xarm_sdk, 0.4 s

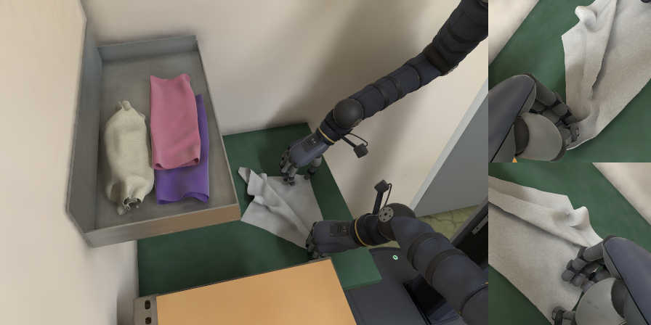R 395 -264 16, 7 0 -100, 99 8 7, 32, tips 15 24 124, 21 70 125, 4 72 125, -12 69 122, -28 71 109. L 423 -54 15, 5 -3 -100, -86 50 -5, 0, tips 15 -48 121, 17 -60 126, 5 -47 121, -13 -51 122, -28 -53 110. Camera 713 286 818, -18 -62 -76, -96 28 -1
right.set_servo_cartesian([395.2, -263.5, 16.2, 176.2, 0.1, 94.8])
right.set_gripper_position(284)
right.move_thumb(14.6, 23.7, 123.7)
right.move_index(20.9, 69.7, 125.1)
right.move_middle(3.6, 71.7, 125.2)
right.move_ring(-12.4, 69.1, 121.6)
right.move_little(-27.6, 70.9, 109.1)
left.set_servo_cartesian([423.3, -54.0, 14.9, -176.9, 0.0, -120.3])
left.set_gripper_position(0)
left.move_thumb(15.4, -47.8, 121.0)
left.move_index(16.8, -60.2, 125.8)
left.move_middle(4.6, -47.2, 121.0)
left.move_ring(-12.9, -50.5, 121.8)
left.move_little(-27.7, -52.6, 109.6)

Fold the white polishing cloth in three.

right.set_servo_cartesian([396.6, -263.7, 13.2, 178.2, 0.3, 94.8])
right.set_gripper_position(308)
right.move_thumb(15.4, 21.2, 125.1)
right.move_index(20.9, 71.4, 125.9)
right.move_middle(4.0, 71.5, 125.4)
right.move_ring(-12.4, 71.9, 121.6)
right.move_little(-27.6, 73.6, 109.1)
left.set_servo_cartesian([424.9, -51.7, 12.3, -177.2, 0.2, -120.2])
left.move_thumb(19.8, -71.8, 107.3)
left.move_index(19.6, -37.5, 116.9)
left.move_middle(4.8, -47.0, 121.0)
left.move_ring(-12.9, -50.4, 121.8)
left.move_little(-27.6, -52.6, 109.6)
